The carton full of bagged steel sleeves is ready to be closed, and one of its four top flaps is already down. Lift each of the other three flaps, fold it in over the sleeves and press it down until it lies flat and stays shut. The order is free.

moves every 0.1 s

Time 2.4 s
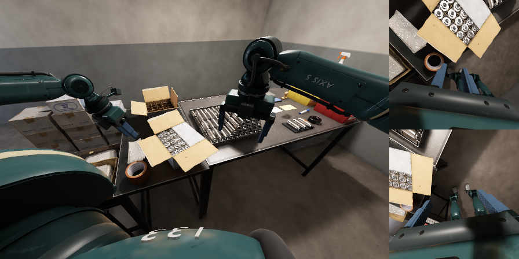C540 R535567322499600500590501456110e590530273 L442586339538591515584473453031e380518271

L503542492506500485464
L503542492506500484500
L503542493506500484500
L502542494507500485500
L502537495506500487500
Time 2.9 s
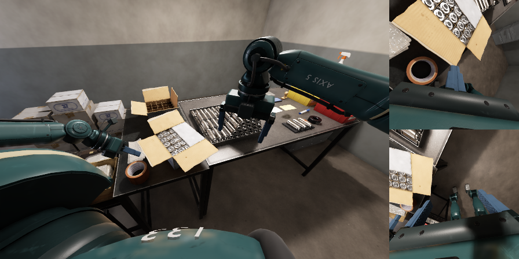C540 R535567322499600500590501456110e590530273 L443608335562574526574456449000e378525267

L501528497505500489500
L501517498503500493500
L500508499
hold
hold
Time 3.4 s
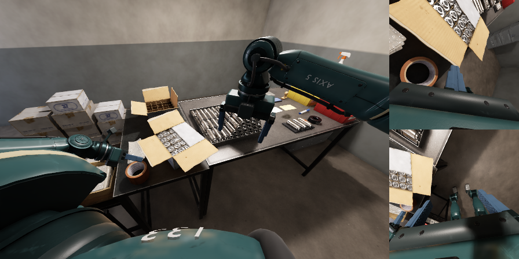C540 R535567322499600500590501456110e590530273 L443615335568568529570452448000e376533266

L500502499
L501516501
L503530504
L508535508
L512531510
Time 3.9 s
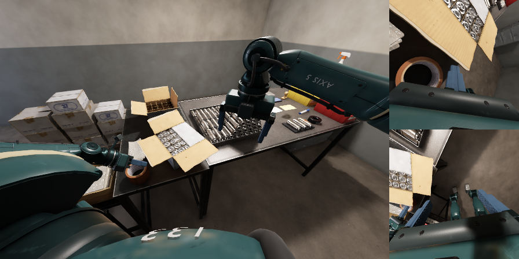C540 R535567322500600500590501456110e590530273 L446627337568568528570452448000e378538273

L514521510500500500500
L513508510
L509487508
L505468504
L510458508
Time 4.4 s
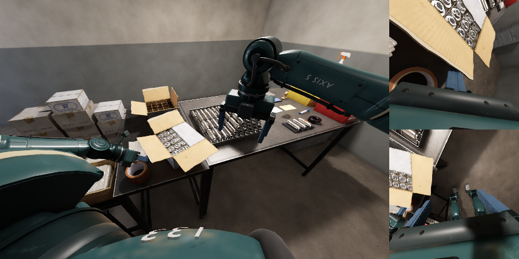C539 R535567322500600501590501456110e590530273 L451622341568568529570452448000e379539279

L517460513
L522465520498500501500
L526473525496501503500
L528483531496501503500
L528493534496501503500
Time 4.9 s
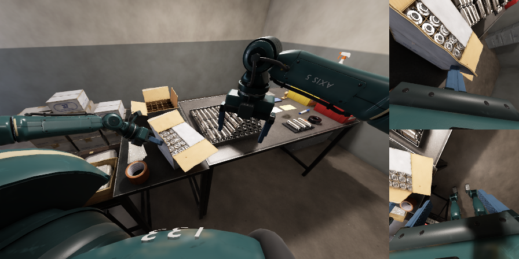C540 R535567322500600500590501456110e590530273 L464607354566572524571452449000e382539286

L527502534496501503500
L525509533496501503500
L522518528496501503500
L519524524496501503500
L513526516496501504500
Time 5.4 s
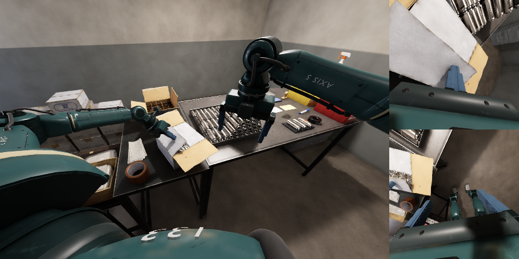C540 R535567322500600501590501456110e590530273 L476616370562577516573452451000e394551305

L508524509497500503500
L504518503498500502500e510505509
L502513501e505502504
Le502500502
L500503500
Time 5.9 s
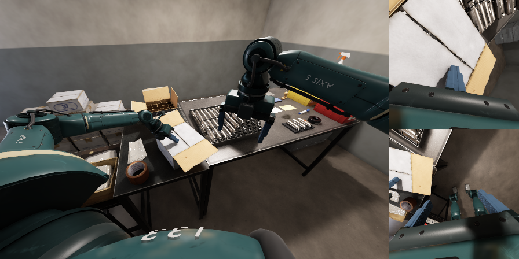C539 R535567322500600501590501456110e590530273 L478622371560579514574452452000e400554310

hold
hold
L501492491501500497500
L501482479501500495500
L502478465501500494500
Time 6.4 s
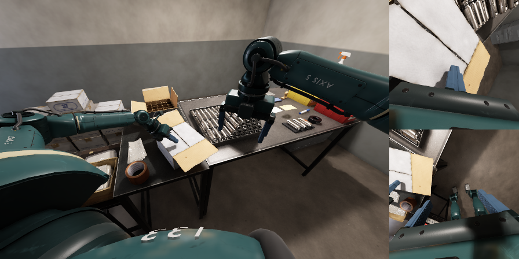C540 R535567322499600500590501456110e590530273 L478617365564576515571449452000e396552307

L503481454502500493500
L503488449502500492500
L503494448501500492500
L503500447501500493500
L503505448501501493500
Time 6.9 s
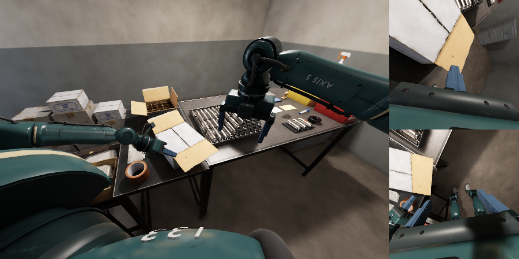C540 R535567322499600500590501456110e590530273 L480614337573566517564442450000e385543292

L503508459501501494500
L502510472501500495500
L501507486
hold
hold
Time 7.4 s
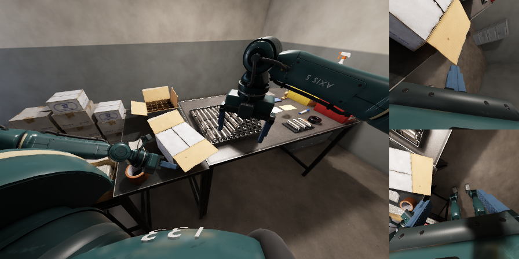C540 R535567322499600500590501456110e590530273 L481617327577562518561439449000e383541289

hold
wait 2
L504516503
L509531507
L512535510
L513531512
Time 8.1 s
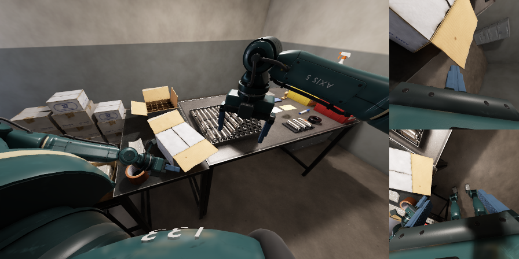C540 R535567322500600500590501456110e590530273 L484627330577562518561439449000e387548295

L513520512500500500500e514515518
L513508511
L510489507
L506473500
L504463503
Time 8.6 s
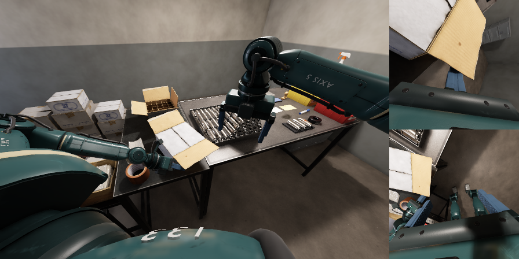C540 R535567322500600500590500456110e590530273 L489627333577562518561439449000e391549301

L501460508
L495460516
L490463522
L485469529
L478481532501500501500
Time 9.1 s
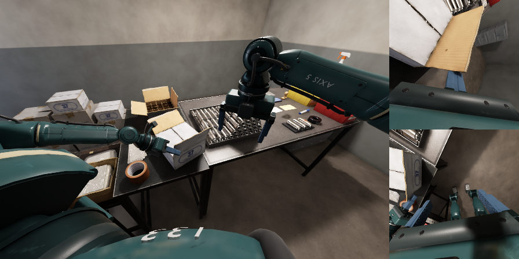C539 R535567322499600500590501456110e590530273 L483609342577562517561439450000e385544293

L475492536503496506500
L476504537505491511500
L484516539506489514500
L492525539506488515500
L497529529505488515500
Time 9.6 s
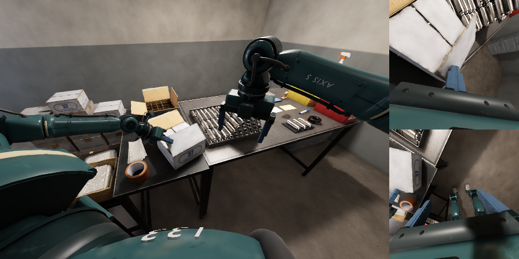C540 R535567322500600501590501456110e590530273 L473613361560573532578456456000e388545298

L499526519505489513500
L500518510504493508500
L499512504502497503500
L498507501501499501500
hold
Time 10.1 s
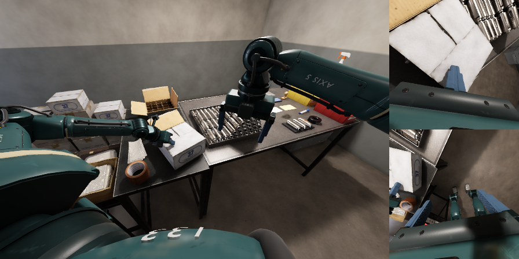C539 R535567322500600501590501456110e590530273 L473621367547578542587468462000e393547304

hold
L493492505502498501500
L485480510505496501500
L475473515507496500500
L468474519507496500500
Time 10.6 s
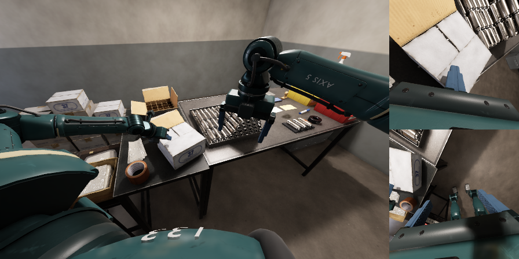C540 R535567322499600500590501456110e590530273 L467614370544575549589472464000e389545299

L463478524507495500500
L460483526507495500500
L459489525507496500500
L458493525507496501500
L457497526508496501500
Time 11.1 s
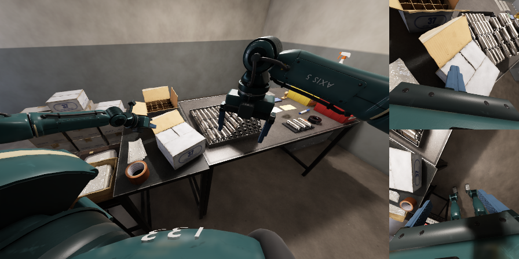C540 R535567322499600500590501456110e590530273 L446606384539568562592476468000e384543292

L458501526508495500500
L467505521506496500500
L478507514504497501500
L488506507503498501500
L496502502
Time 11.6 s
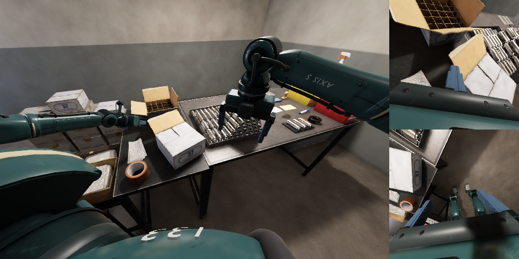C540 R535567322499600500590501456110e590530273 L430608393534561571594480472000e384543291

hold
hold
L498514508
L497529517
L500534523
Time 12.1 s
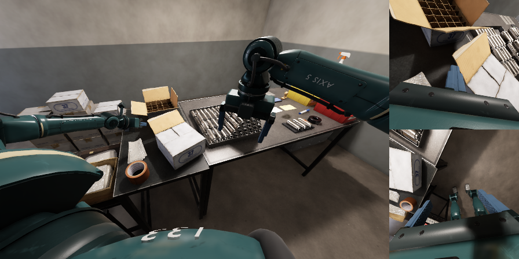C539 R535567322499600501590501456110e590530273 L430614397534561571594481472000e387545296

L503529524500500499500
L508519520
L511508515
L510490507e505493508
L507477497500500501500e496482499
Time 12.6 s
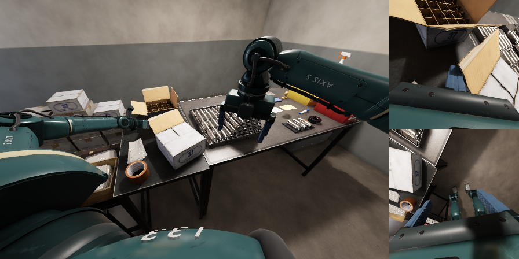C540 R535567322500600500590501456110e590530272 L434621405535561571594480472000e394550305

L508471489e489481490
L511473483
L516477479
L519481476
L521487474
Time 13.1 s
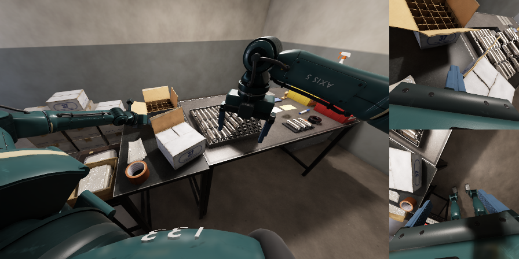C540 R535567322499600500590501456110e590530273 L441608396534562571594480472000e388544297

L522493473499500500500
L522502472494500502500
L523511474489500505500
L527519480486500507500
L528525488485500507500
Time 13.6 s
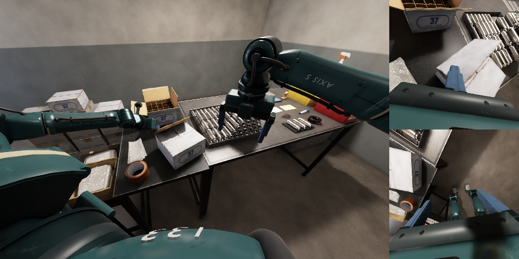C539 R535567322500600500590501456110e590530273 L454610382530573562595483475000e388544298

L524528494485500507500
L516527497486500507500
L509520498491500504500e516499518
L503513498e508500508
L500505499
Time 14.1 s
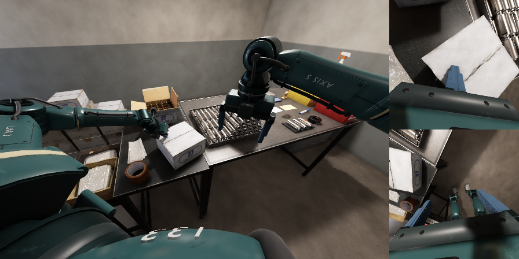C540 R535567322500600501590501456110e590530273 L461622381522585547597487478000e397545309

L500505499
hold
hold
L499490498496500502500
L498474496493500504540
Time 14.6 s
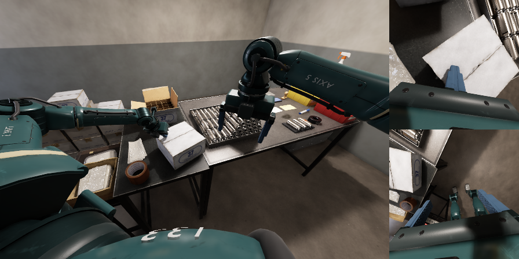C540 R535567322499600500590501456110e590530272 L461619380521587544597488478000e397545309

L495457493492500504540
L492451487491500504540
L487451480491500504540
L483456475492500504540
L479460469492500504540
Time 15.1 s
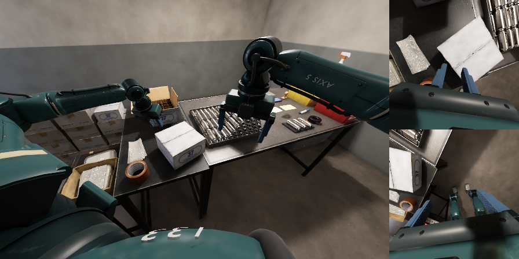C540 R535567322499600500590501456110e590530273 L455594370514594530598492480040e392540304

L477464467491500504540
L481471473492500504540
L487478482494500503540
L494488491496500502540
L498496497499500501539
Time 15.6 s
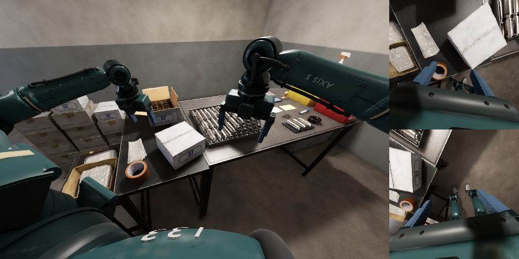C540 R535567322499600500590501456110e590530273 L448582359509598519598495480085e388539298

L500499500500500500500
hold
hold
hold
hold
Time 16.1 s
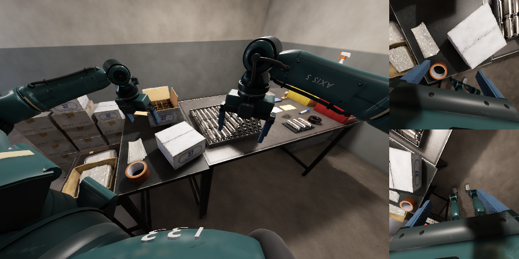C540 R535567322499600500590501456110e590530273 L448582359510598519598494480110e388539298

hold
hold
hold
hold
hold
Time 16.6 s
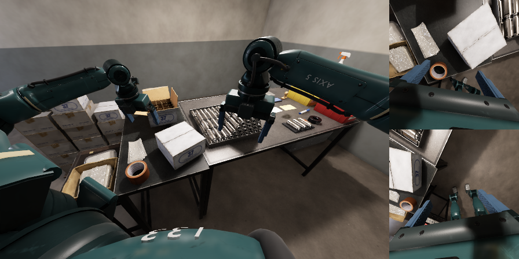C540 R535567322499600500590501456110e590530273 L448582359510598520598494480110e388539298

done
